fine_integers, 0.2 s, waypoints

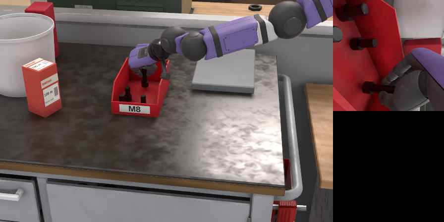R 712 -18 1031, -2 -63 -78, 100 -3 0, 9, tips 15 37 122, 20 61 122, 4 60 123, -12 56 120, -28 58 107. Base. Camera 416 1378 1735, 14 -85 -51, -99 -16 -1
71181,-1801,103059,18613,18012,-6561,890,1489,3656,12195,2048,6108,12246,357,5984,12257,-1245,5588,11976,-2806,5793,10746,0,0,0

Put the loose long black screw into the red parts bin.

71182,-1799,102158,18622,18015,-6538,0,1660,5132,11583,2052,5327,12055,438,5412,12090,-1246,5583,11977,-2798,5885,10745,-54,0,0
